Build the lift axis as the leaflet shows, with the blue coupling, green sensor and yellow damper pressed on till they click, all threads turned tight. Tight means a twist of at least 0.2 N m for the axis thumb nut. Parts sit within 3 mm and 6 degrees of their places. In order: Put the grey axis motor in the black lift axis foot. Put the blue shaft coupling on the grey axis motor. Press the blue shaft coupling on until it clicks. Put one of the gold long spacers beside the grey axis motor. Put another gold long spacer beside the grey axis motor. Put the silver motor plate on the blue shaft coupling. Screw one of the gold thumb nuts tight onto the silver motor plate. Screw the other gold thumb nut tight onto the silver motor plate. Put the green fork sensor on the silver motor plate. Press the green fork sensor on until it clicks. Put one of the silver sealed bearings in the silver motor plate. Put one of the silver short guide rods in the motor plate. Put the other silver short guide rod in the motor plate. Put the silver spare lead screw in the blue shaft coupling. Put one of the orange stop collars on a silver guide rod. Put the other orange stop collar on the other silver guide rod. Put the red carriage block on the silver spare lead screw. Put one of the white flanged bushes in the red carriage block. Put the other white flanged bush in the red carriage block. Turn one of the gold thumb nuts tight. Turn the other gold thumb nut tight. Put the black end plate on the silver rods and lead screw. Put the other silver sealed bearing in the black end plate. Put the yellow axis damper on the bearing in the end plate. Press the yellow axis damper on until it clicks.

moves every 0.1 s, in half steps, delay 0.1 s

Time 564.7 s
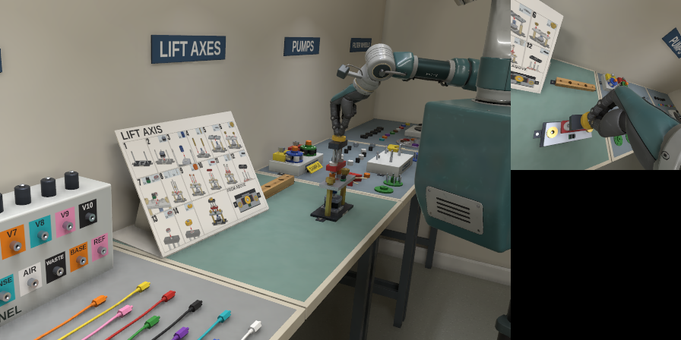C516 R563565597498600501450498586000t515542623i523549625m505547624r490543556l478542551e659525572

R503536497e502502500
Re502502500
R501536498
hold
hold
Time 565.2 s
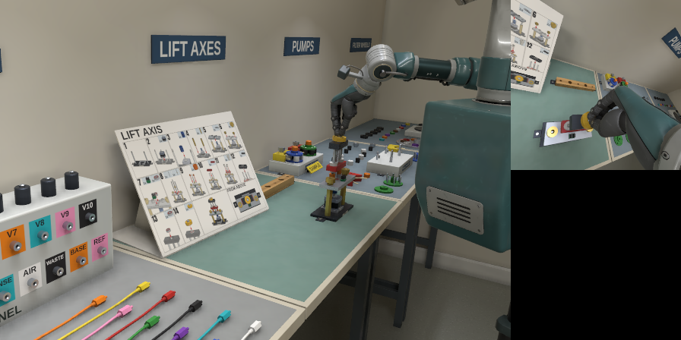C516 R563566597498600501450498586000t515542623i523549625m505547624r490543556l478542551e660524572

R499516502
R497500503
R497492503
R498486499
R501480494
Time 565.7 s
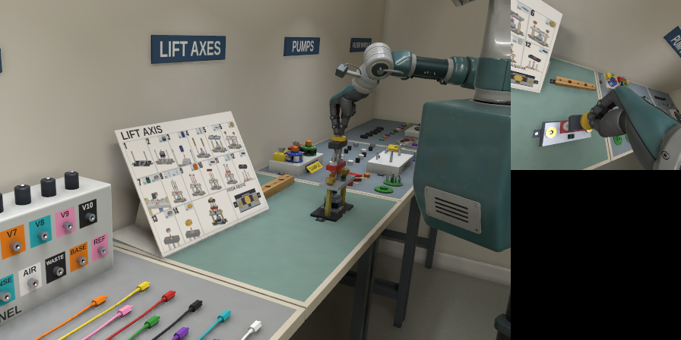C516 R563565598500600499450500586000t515542623i523549625m505548624r490543556l478542551e659523572

R501478494i499496498m500497499
R499476496
R500478498m500497498
R499484496t501510497
hold
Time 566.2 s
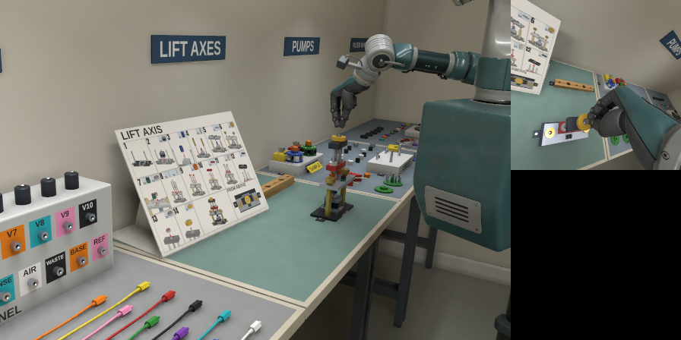C516 R563560598500600500450500586000t515542623i524549625m505548624r490543556l478542551e659521571

hold
Rt501506498i499497499m500498499r500501499l500501499
R500500498t500502499i499499499m501500500r500500501l500500501
Rr500499502l501499502
Rr500499503l501499503
R498500499i500498500r500499503l501499502
Rl500499502
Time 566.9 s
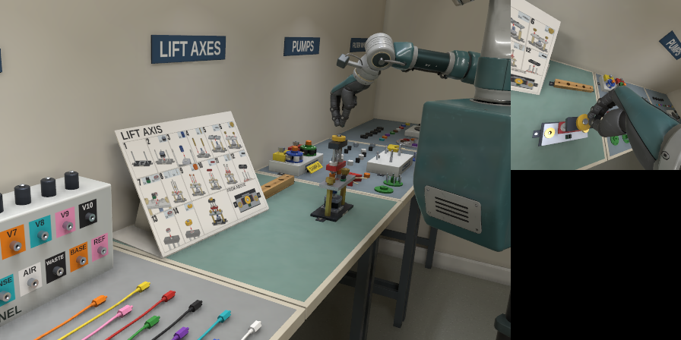C516 R563559598500600500450500586000t515541624i523551625m506549624r490542558l479541553e659521571

hold
Rm499500500
Rt500503499
Ri499498499
R499500496m500499500
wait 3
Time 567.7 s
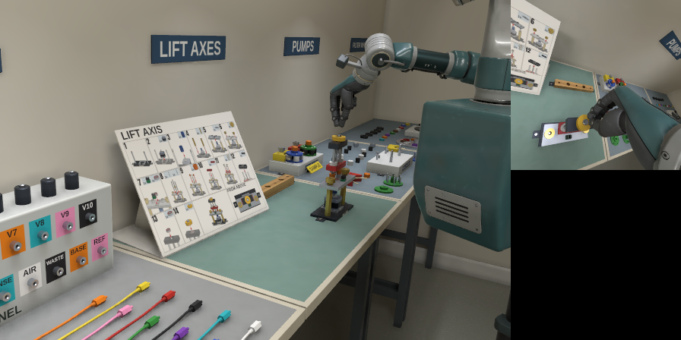C516 R563560598500600500450500586000t515541624i524550625m506549625r490541560l478540554e658521571

R513500511502508500500t500501500i500501500m501501500r500500501l501500501
R527502529502518500500t500491501i502511501m501512501r500500502l501500502
R545502551500528500500t500478501i502519501m501524501r500499505
R556504565500536500500t500474500i500526500m500527500l500500502
R562504572500540498500r500499503l500500502
R560506570501540498500i498512499r500500502
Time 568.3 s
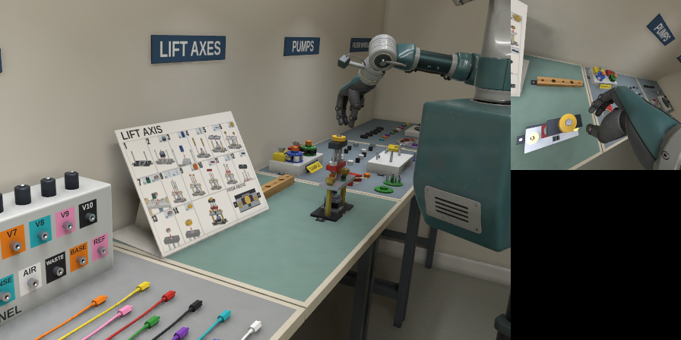C516 R571560608499600500466500594030t515524625i525568626m507570626r490540564l479540557e662523571

R548504556502532500500l500500502
R534502539502524500500m500501500e504500499
R519498518e501492498
R505498505l501499501e498498500
R500500498500500500500e500502500
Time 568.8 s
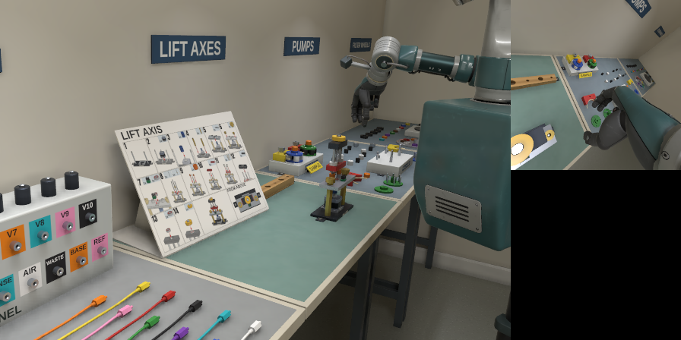C516 R582561621500600500490500600050t515514624i523580625m507579625r490540566l478540559e664523570

hold
R499498496
hold
hold
R499496494
R499496494
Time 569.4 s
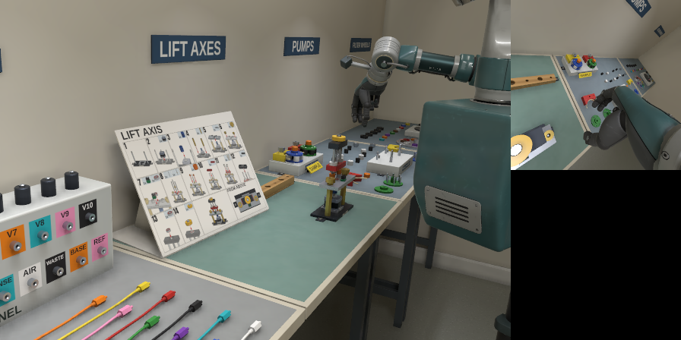C516 R582562621500600500491500600050t515514624i523580625m507579625r490540566l479539560e664523570

hold
hold
hold
hold
hold
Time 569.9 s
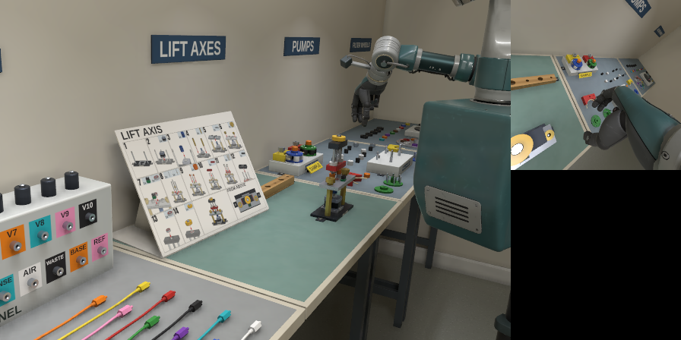C516 R582561621500600500490500600050t515514624i523580625m507579625r490540566l479539560e664523570

hold
hold
hold
hold
hold
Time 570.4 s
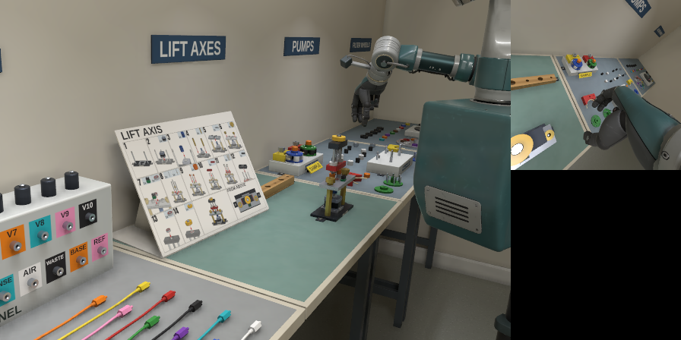C516 R582561621500600500490500600050t515514624i523580625m507579625r490540566l479539560e664523570

done
